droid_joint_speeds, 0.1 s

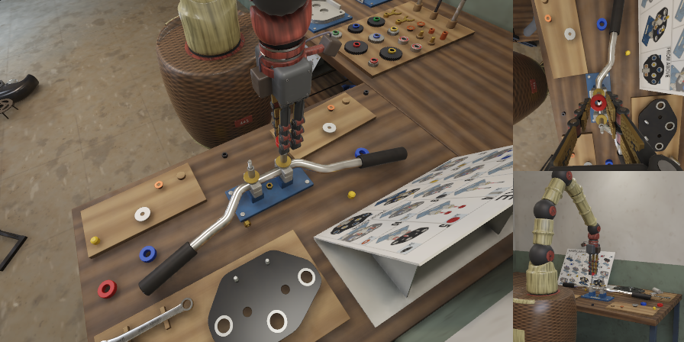R joints 3 7 18 115 4 41 85, 491 -14 1022, 0 4 -100, 100 -1 -1, 31. Torso joints 249. Camera 807 -197 1422, -54 20 -82, 43 90 -7

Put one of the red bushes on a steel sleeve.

[0.12, 0.04, 0.03, -0.01, 0.29, -0.01, -0.35, 1.00, 0.000]
